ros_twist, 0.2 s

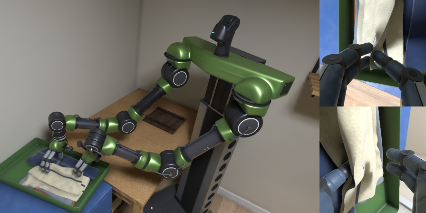R 742 -253 80, 50 46 -73, 60 42 68, 40, tips 0 -29 145, 12 28 147, -12 28 146. L 636 -133 125, 50 -12 -86, -77 -53 -37, 0, tips 0 8 147, 12 -8 148, -12 -7 148. Base. Camera 798 576 939, -54 -66 -52, -82 56 13

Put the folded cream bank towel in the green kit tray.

right_twist: {linear: {x: 0.023, y: -0.028, z: 0.000}, angular: {x: -0.07, y: 0.02, z: -0.04}}
right_gripper: {position: 0.040}
right_thumb: {thumb_x: 0.000, thumb_y: 0.000, thumb_z: 0.000}
right_index: {index_x: 0.000, index_y: 0.000, index_z: 0.000}
right_middle: {middle_x: 0.000, middle_y: 0.000, middle_z: 0.000}
left_twist: {linear: {x: 0.000, y: 0.000, z: 0.000}, angular: {x: 0.00, y: 0.00, z: 0.00}}
left_gripper: {position: 0.000}
left_thumb: {thumb_x: 0.000, thumb_y: 0.000, thumb_z: 0.000}
left_index: {index_x: 0.000, index_y: 0.000, index_z: 0.000}
left_middle: {middle_x: 0.000, middle_y: 0.000, middle_z: 0.000}
cmd_vel: {linear: {x: 0.000, y: 0.000}, angular: {z: 0.00}}
